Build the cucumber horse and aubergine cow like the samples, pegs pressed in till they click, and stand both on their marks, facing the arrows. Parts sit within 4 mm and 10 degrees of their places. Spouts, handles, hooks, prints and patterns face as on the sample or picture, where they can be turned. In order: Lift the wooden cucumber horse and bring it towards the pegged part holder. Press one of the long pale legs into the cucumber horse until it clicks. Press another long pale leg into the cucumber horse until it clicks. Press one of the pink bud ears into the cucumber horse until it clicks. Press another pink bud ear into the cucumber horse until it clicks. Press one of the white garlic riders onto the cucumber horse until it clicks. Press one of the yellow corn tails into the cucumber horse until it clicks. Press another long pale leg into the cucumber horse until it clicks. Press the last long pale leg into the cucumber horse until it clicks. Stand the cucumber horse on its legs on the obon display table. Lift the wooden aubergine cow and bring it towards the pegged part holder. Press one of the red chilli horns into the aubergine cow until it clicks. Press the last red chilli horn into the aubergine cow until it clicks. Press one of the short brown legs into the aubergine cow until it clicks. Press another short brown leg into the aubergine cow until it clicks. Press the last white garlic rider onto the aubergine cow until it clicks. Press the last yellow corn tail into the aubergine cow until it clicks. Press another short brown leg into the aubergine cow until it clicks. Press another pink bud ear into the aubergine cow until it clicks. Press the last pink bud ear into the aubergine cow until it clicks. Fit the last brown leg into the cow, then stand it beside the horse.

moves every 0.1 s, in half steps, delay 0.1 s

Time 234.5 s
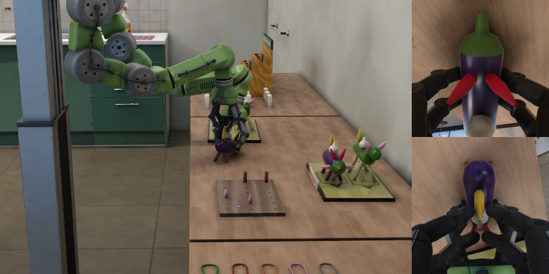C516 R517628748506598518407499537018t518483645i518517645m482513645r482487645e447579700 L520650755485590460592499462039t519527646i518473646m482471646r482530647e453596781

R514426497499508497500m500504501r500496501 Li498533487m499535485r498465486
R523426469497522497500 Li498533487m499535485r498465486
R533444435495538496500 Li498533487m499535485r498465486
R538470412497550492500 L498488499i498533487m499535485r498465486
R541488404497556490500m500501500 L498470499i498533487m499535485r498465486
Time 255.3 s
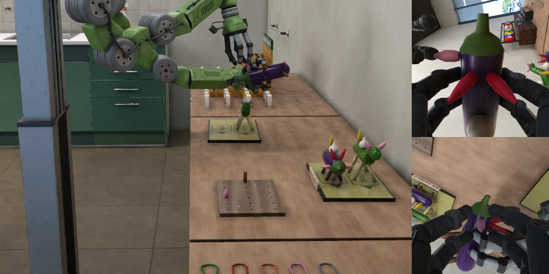C516 R530574759525596485458524587018t518484646i518517646m482517646r482483646e460544721 L548588761527477406523596483039t519528646i518473646m482471646r482530646e459588796

R498498499501500496500t500502500i500498500m500498500r500502500e498498499 Le504500501
R508492507507496481500t500504500i500496500m500495500r500505500
R516488515516490466500i500496500
R519484518522488455500t500504500i500495500m500495500r500505500
R517486516523488453500t500504500i500495500m500495500r500505500
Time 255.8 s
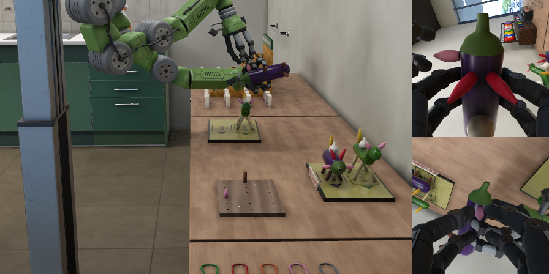C516 R534572762545589497458525587009t518488646i518513646m482512646r482488647e456554719 L548588761527477406523596483039t519528646i518473646m482471646r482530646e459588796

R511494509515492467500t500504500i500495500m500495500r500505500
R507502505506496485500t500504500i500495500m500495500r500505500
R504504501502498494500t500504500i500495500m500495500r500505500
Rt500504500i500495500m500496500r500504500
R499500497t500502499i500495498m500495498r500505498
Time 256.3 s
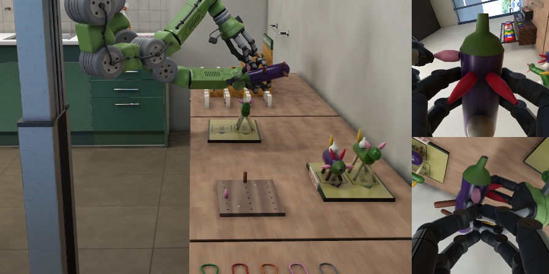C516 R537572764558581505458525587000t518493647i518507647m482507647r482493647e453562717 L548588761527477406523596483039t519528646i518473646m482471646r482530646e459588796

R497500497t500510495i500484492m500484492r500517492
R496508494t500505498i500492496m500492496r500509496
R497518492t500503499i500495498m500494498r500506498
R499524491
R499530491500500500500i500495498m500494498
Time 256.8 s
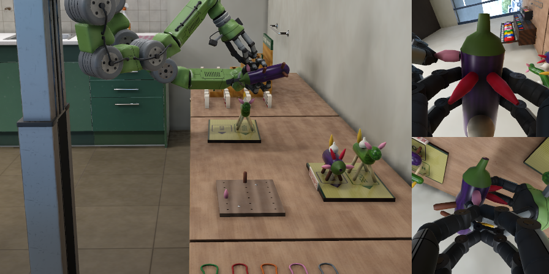C516 R537574764558581505458525587000t518495646i518506647m482506647r482494647e452564716 L548588761527477406523596483039t518529646i518474646m482472646r482530646e459588796

R500536489t501510496i500484492m500483491r500517491 Lt500474490i499530489m499532488r499464485
R500540489t501517491i500472483m500472482r500528482 L498488499498500499500i499528490r499463485
R500542489t501519488i500468478m500468477r500532477 Li500530487m500532487r500463486
R498542488i500469479m500469478r500531478
R497538490m500469479r500531479
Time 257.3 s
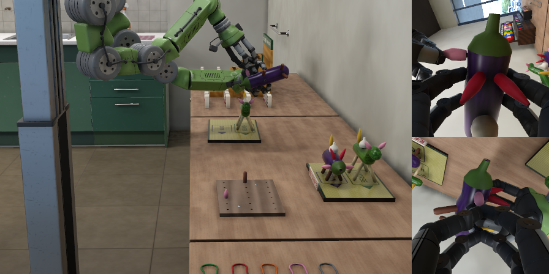C516 R537578763559581506458524587000t517498643i518506646m482505646r482495646e451567714 L547590761527477406525595484039t518535647i518480645m482476644r482535647e459588796

R499530491t502517490
Rt502516492
Ri500467480m500468480r500532479
R496520494i500467480m500469480
R493506497t501508496i500476486m500478487r500522487
R488486497t501493501i500495495m500498496r500502496
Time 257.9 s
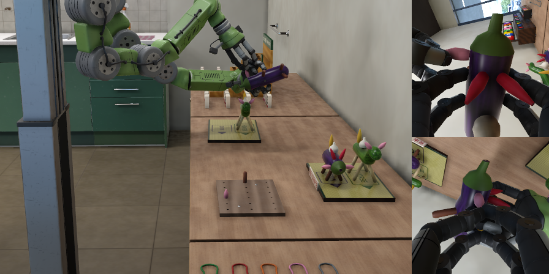C516 R537579762559581505458524587000t516500643i518508647m482505646r482495646e451567714 L547590761527477406526595484039t518535647i518480645m482476644r482535647e458588796

R481462493t501482504i500511500m500512501r500488501
R473448481t502481504i500513501m500514501r500486501 L501488503499502508500
R472474446503504503500t503486503 L500494500496504516500t500472491i500531486
R477516413506510507500t502496501 L497498497492506525500
R482542396508514512500t501500500m500502500r500498500 L496500494488512540500
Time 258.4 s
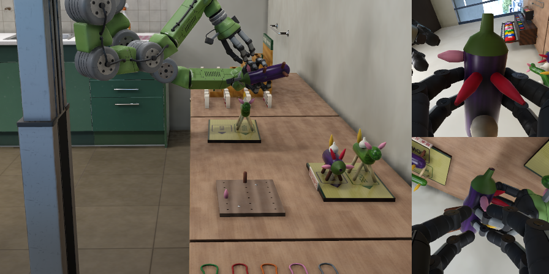C516 R532572756557582505459523588021t518480647i518517647m482518647r482482647e448567709 L548587762527476407519596481039t519531647i518476645m482474645r482533647e459588796

R485550393509518515500t500501500i500501500 L498498495485516554500i500531486m500532487
R485554397510522517500 L499498497482516562500
R487554400510522519500 L498500499483518564500
R486554402508522518500 L496500499483518564500
R487556400508524518500 L496496499481518563500
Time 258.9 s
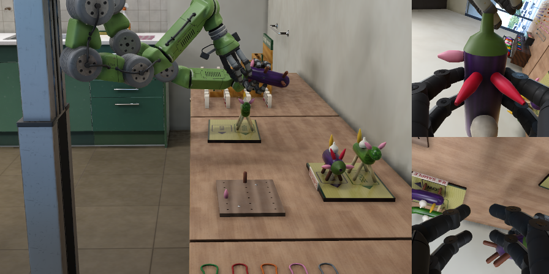C516 R529586729546589505473509596022t519481647i518519647m482519646r482481647e443575696 L548588761526476406466588468039t519531647i518476645m482474645r482533647e460586797

R486558402508524516500 L497500497480518565500
R486558402507524516500 L499498497481518563500
R486560402506524517500 L499498497483518564500
R488558402506524517500 L496498499483518564500
R487560404504524517500 L496498499483520564500
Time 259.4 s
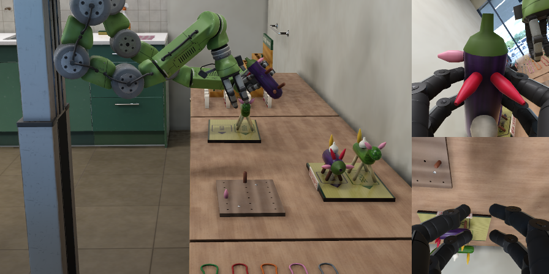C516 R525602703533594503493499600022t519481647i518519647m482519646r482481647e438580687 L548588761525475406418547466039t519531647i518476645m482474645r482533647e461585797

R487560404502524516500 L496498499480520565500
R486560406502524516500 L499498497482518566500
R486560406502524516500 L499500497483518564500
R488562407502524516500 L496498499483520564500
R488564407502524516500 L496498499483520564500
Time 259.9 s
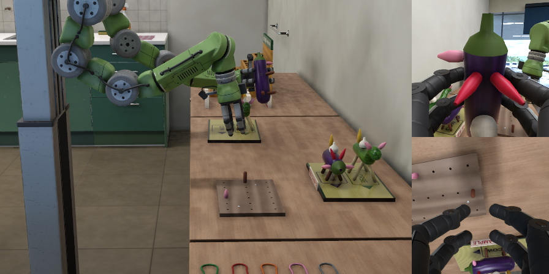C516 R522618678518598501515496599022t519481647i518519647m482519646r482481647e439584681 L548588761524474407403487479039t519531647i518476645m482474645r482533647e462583797

R488564407500524515500 L498498499483520564500
R488566407498524514500 L498498499483520564500
R488568411499520513500 L498498499483520564500
R489568416499516508500 L496498499485520565500
R489572431498510506500 L496496499485520563500t499474492i501532486m501531487
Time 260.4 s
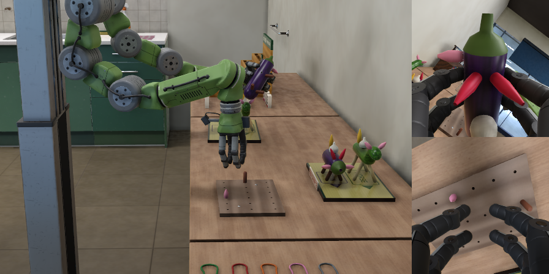C516 R519637654505600500535498594022t519481647i518519647m482519646r482481647e443587674 L548588761523473407426432502039t519531647i518476645m482474645r482533647e464580797

R492572451497506501500 L496498499485518559500
R495558474498502499500 L498498499488514547500
R499540493 L497498501492510531500i501531486m501533486r501463487
R499520502 L497496501496506516500
L497498501498502506500
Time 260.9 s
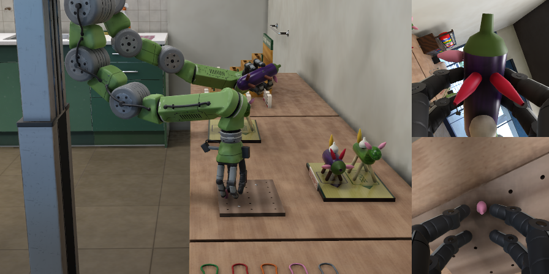C516 R518652645503600499539500592022t519481647i518519647m482519646r482481647e444591672 L548588761522472406462409518039t518530647i518476646m482473645r482532647e465579798

Re500486500 Li501533485m501532487r501463487e506480500
Le506482502
Li501532486m501532487r501463487
hold
hold
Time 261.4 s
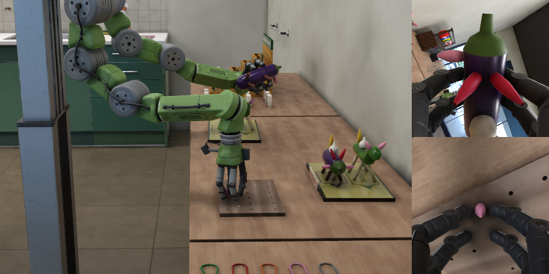C516 R518652645503600499539500592022t519481647i518519647m482519646r482481647e444589672 L548588761522472407463409518039t518530647i518476646m482473645r482532647e465577798

hold
hold
R499498502
Li501532485m501532486r501464487
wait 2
R497500501t500505500i500495500m500495500r500505500 Lt500475492i501532485m501533486r501464487
R497502501
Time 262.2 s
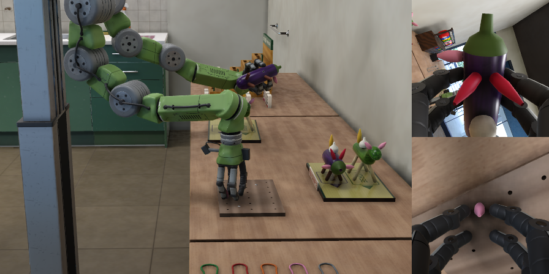C516 R519652645503600499539500592020t519482647i518518647m482518647r482482647e444589672 L548588761522472407463409519039t518530647i518476645m482473645r482532647e466577798

Rt500505500i500494500m500495500r500505500
Rt500505500i500494500m500495500r500505500
Rt500505500i500494500m500495500r500505500
Rt500500499i500499500m500495500r500505500 Li501533484m501533485r501464487
Rt500500499m500495500r500505500
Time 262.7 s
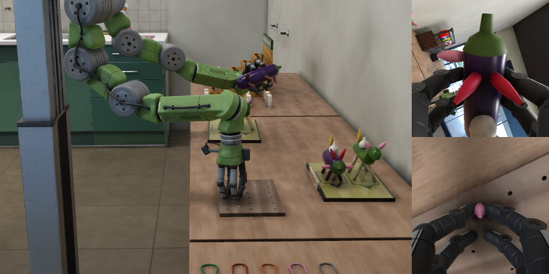C516 R518652645503600499539500592010t519487647i518513648m482510647r482490647e444589672 L548588761522472407463409519039t518530647i518476645m482473645r482532647e466577798

Rm500495500r500505500 Li501532485m501533485r501464487
R498490499i500497499m500497500r500503500 Li501532485m501532486r501464487
R498478499t500505498i500491496m500495497r500506497
R497464501t500509497i500484494m500489494r500511494 Li501532485m501533486r501464487
R500452506t500512495i500482492m500485492r500515492
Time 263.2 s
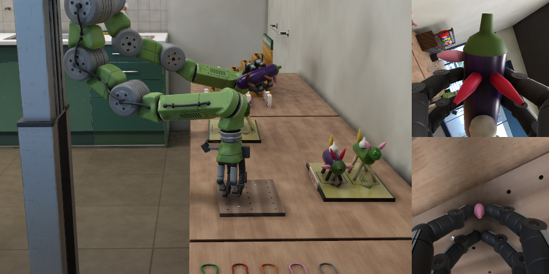C516 R518649645503600499539500592008t519487647i518511647m482506646r482494646e443588672 L548588761522472407463409519039t518530647i518476645m482473645r482532647e466577798

R504438527498498499500t500512495
R508426549499496497500t500513495
R512420565500494496500 Li501533484m501533485r501464487
R515422575498492495500 Li501533484m501533485r501464487
R517424580496490494500 Li501532485m501533486r501464488
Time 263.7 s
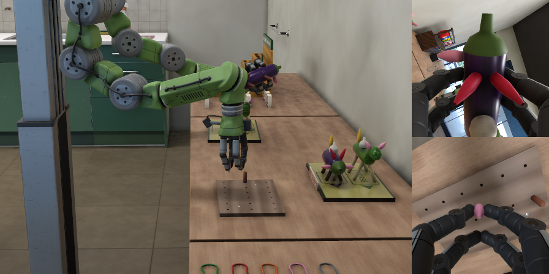C516 R521630658507600497535500594007t519488647i518511647m482506645r482495646e443584676 L548588761522472407463409519039t518530647i518476645m482473645r482532647e466577798

R516428582497488492500 Li501532485m501533486r501464487
R518430583497488492500 Li501532485m501533486r501464487
R518430583497488492500 L496496499i501532485m501533486r501464488
R518432583497488492500 Li501532485m501533486r501464488
R518434585497488492500 Li501533484m501533485r501464487
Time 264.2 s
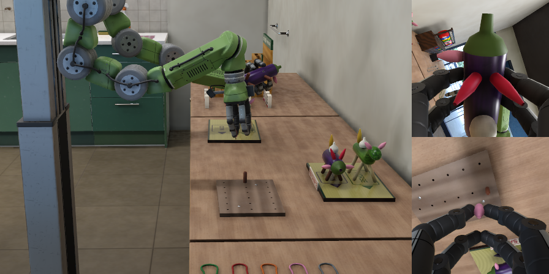C516 R527611680515599494524502597007t519488647i518511647m482506645r482495646e446578683 L548588761522472407463409519039t518530647i518476645m482473645r482532647e465577798

R518434585497488492500 Li501533484m501533485r501464487
R518434585497488492500 Li501532484m501533485r501464487
R519436587497486492500 Li501532485m501533485r501464487
R519438587495486491500 Li501532485m501533486r501464488
R519438587495488491500 Li501533485m501533486r501464488
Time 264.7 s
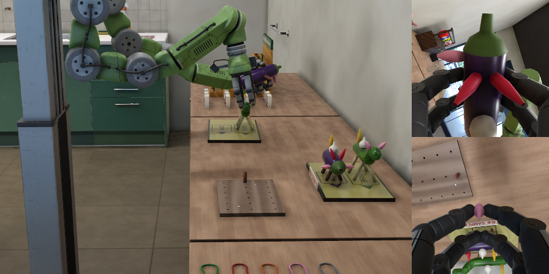C516 R533595703522597492513505599007t519488647i518511647m482506645r482495646e452569692 L548588761522472407463409519039t518530647i518476645m482473645r482532647e465577798

R519436587495488491500 Li501533484m501533485r501464487
R519438587495488491500 Li501533484m501533485r501464487
R519440587495488491500 Li501532485m501533486r502464488
R521440588495488491500 Li501532485m501533486r502464488
R521442588495488491500 Li501533484m501533485r502464487
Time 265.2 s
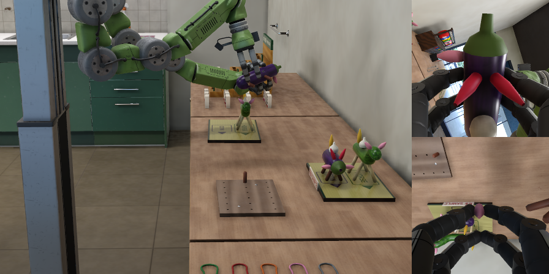C516 R539579727530595489503511599007t519488647i518511647m482506645r482495646e460558704 L548588761522472407463409519039t518530647i518476645m482473645r482532647e465577798

R521442588495488491500 Li501533484m501533485r502464487
R521444588495488491500 Li501533485m501533486r502464488
R522444591495488491500 Li501532485m502533486r502464488
R522448591495490491500 Li502532485m502533486r502464488
R524452591497492492500 Li502533484m502533485r502464487
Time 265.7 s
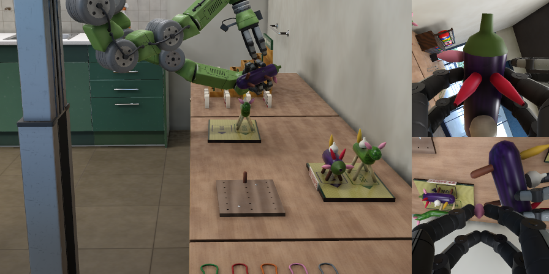C516 R545564751537592486494517598007t519488647i518511647m482506645r482495646e467545720 L548588761522472407463409519039t518530647i518476645m482473645r482532647e465577798

R527462588497492492500 Li502533484m502533485r502464487
R531490573e523454544 Li502533484m502533485r502464487e504500501
R532522549 Li502532485m502533486r502464488
R526538521 Li502532485m502533486r502464488
R520540499 Li502533484m502533485r502464487
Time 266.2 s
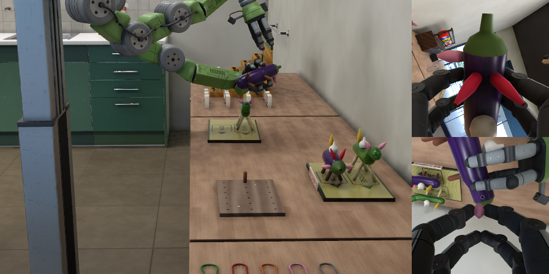C516 R553564769540590485491520598007t519488647i518511647m482506645r482495646e473536731 L548588761522472407463409519039t518530647i518476645m482473645r482532647e465578798

R510526491 Li502533484m502533485r502464487
Li502533484m502533485r502464487
Rt500513494i500484493 Lt499475493i502532485m502533485r502464488
Li502532485m502533485r502464488
Li502533484m502533485r502464488
